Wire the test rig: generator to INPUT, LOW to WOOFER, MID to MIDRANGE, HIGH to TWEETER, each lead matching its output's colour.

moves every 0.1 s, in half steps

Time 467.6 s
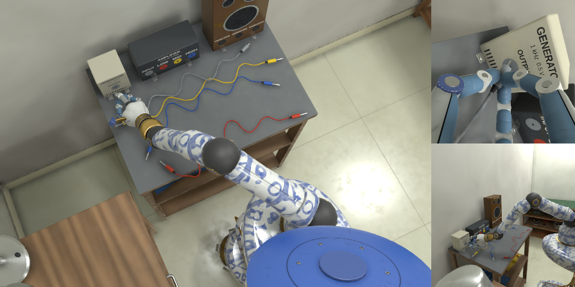C574 R419876405443544569553455572006t500487646i505502642m489508646e504791331

R498504505485530488500
R494502502483528489500m507492495e469522449
R489500500484526491500e490516495
R494502500484524491500e507512531
R499502503484520491500t500504498i502501501m503493497
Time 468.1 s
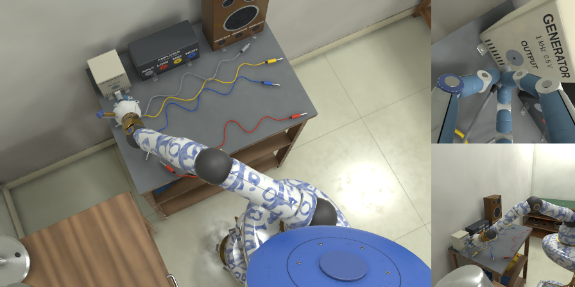C574 R418878406465559573565459564005t500487646i505502642m489508646e499796326

R500502500487514494500
Rt500503499i503502502m502494498
Rt500503499m502496499
Rm502496499
hold
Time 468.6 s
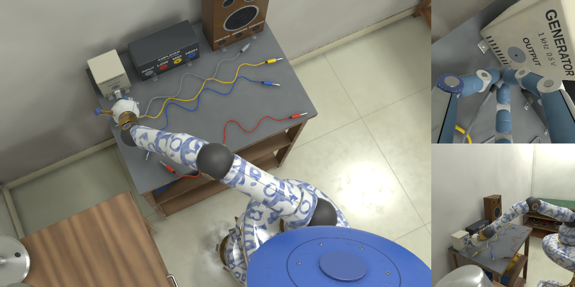C574 R418878406469563572567461563009t500486646i508504644m487508647e500797330

R496498506t500504498i499500499m505494497
R490496514i498499499
R493496515t500505498i498499499m506494496
hold
hold
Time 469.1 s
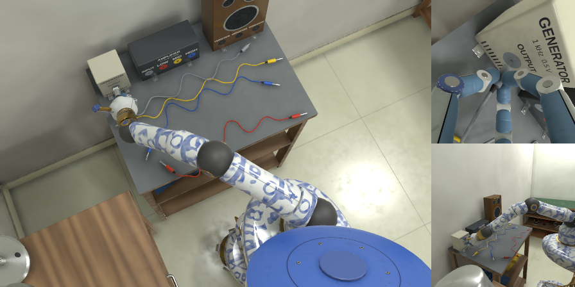C574 R417877408469563572567461563007t500487646i506503643m488508646e500799332

R500500500
R501502502
R501504504
R502504506
R500502506500502500500
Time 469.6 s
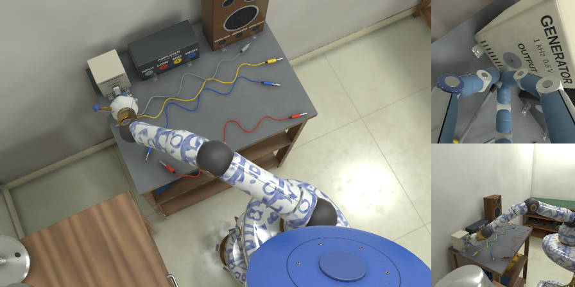C574 R417878409469563572567461563007t500486646i506503643m488508646e500800332

R496500508500506500500m504494497
R493498509497508499500
R491498510497508499500
R493500511498506501500t500506497i498499499m506493496
R497500510500504500500t500508496i497498498m508493495
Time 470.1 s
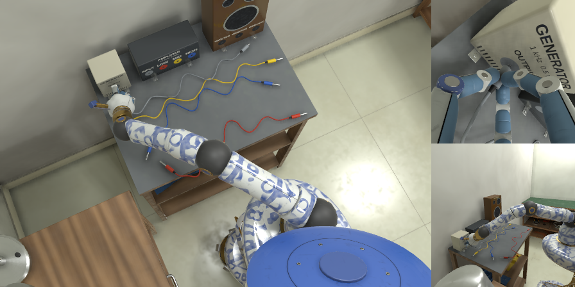C574 R415878410474564572570462560007t500487646i505503643m487507646e499804334

Rt500509496i496498498m510492495
Rt500509496i495497497m512491494
Rt500510495i494496496m513490492
Rt500508496i495497497m510493494
R499500504505498502500t500503498i499500499m503498498
